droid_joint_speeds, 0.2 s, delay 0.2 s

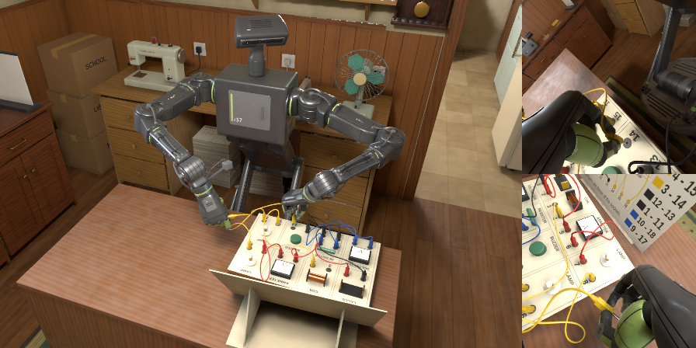R joints 92 12 -100 72 109 -61 27, 485 63 910, -54 9 -84, 71 58 -39, 1, tips 21 35 106, 19 56 108, 6 45 63, -10 43 56, -22 42 51. L joints 69 72 -79 110 117 -73 -76, 351 257 871, -1 0 -100, 28 96 0, 0, tips 15 -37 124, 16 -58 125, 7 -44 63, -10 -42 56, -22 -41 51. Torso joints 383. Base. Camera 1437 487 1827, -78 -25 -58, -32 95 1

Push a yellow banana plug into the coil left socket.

[0.00, 0.00, 0.00, 0.00, 0.00, 0.00, 0.00, 1.00, 0.000, 0.000, 0.000, 0.000, 0.000, 0.000, 0.000, 0.000, 0.000, 0.000, 0.000, 0.000, 0.000, 0.000, 0.000, -0.03, -0.02, -0.01, -0.02, 0.00, 0.04, -0.03, 1.00, 0.000, 0.000, 0.000, 0.000, 0.000, 0.000, 0.000, 0.000, 0.000, 0.000, 0.000, 0.000, 0.000, 0.000, 0.000, 0.000, 0.000, 0.000, 0.00]
